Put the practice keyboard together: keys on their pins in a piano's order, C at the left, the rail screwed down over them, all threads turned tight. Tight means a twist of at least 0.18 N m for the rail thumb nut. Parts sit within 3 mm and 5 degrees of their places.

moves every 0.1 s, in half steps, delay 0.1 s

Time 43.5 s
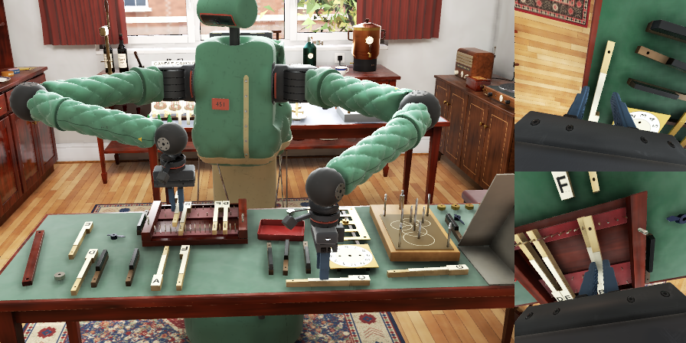C520 R441659598500600510400500496011e328589647 L537669526500600500497500600040e615594625

R497512504
R498512501
R499514503
R499512503
R499512503
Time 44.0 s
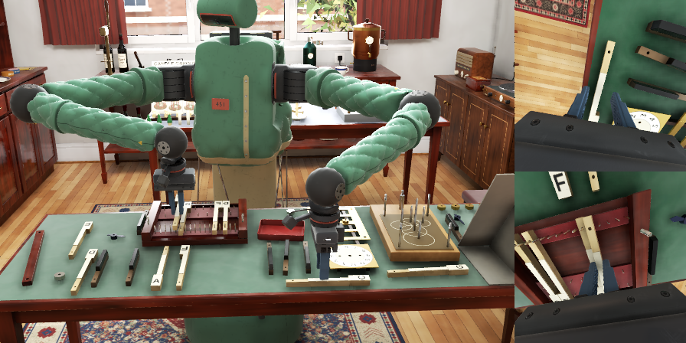C520 R441662598500600510400500496011e328590647 L537669526500600500497500600040e615594625

R498512501
R498512501
R499512503
R499508503
hold
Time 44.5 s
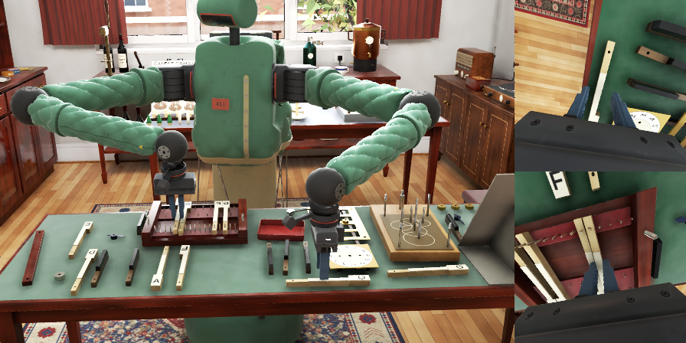C520 R441665598500600510400500496011e328592647 L537669526500600500497500600040e615594625

hold
L496504500500500500482
L493510499
L491518500
L494522501
L496518502
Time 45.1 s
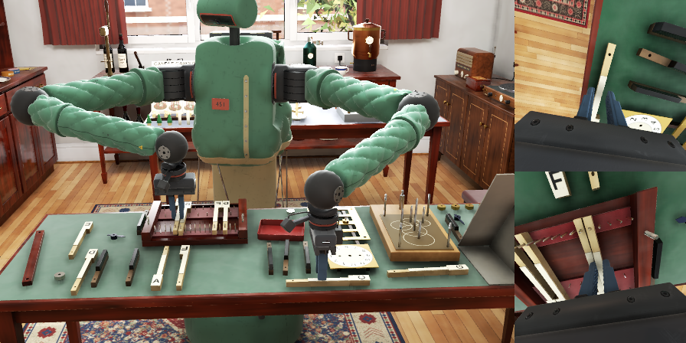C520 R441665598500600510400500496011e328592647 L536671525500600500497500600022e614595625

L498512501
hold
L499502503
R499502503500500500510 L499500503500500500478
R499502503500500500506
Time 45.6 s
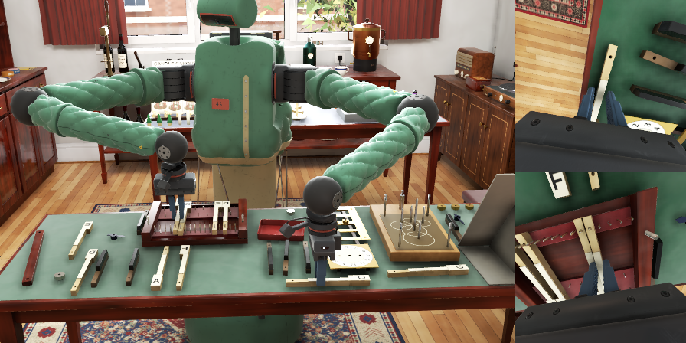C520 R441665598500600510400500496011e328592647 L536674525500600500497500600022e613597624

hold
hold
R498500501
hold
hold
hold
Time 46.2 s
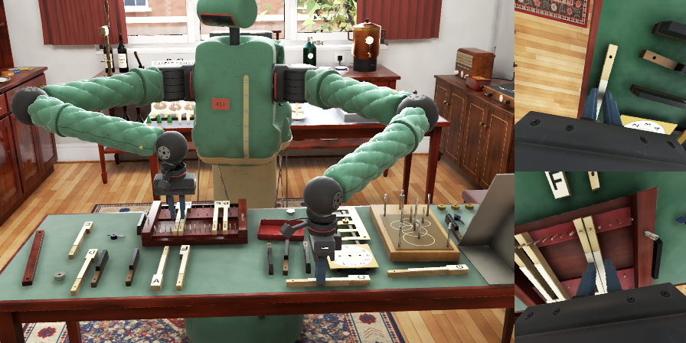C520 R441665598500600510400500496017e328592647 L536674525500600500497500600011e613597624

R499490503e506490495 L499482503
R498478501498500501500 L499462503
R497476499 L499444503
R497484495498502501523 L497442508
R498482483498516501500 L486440516500490500500
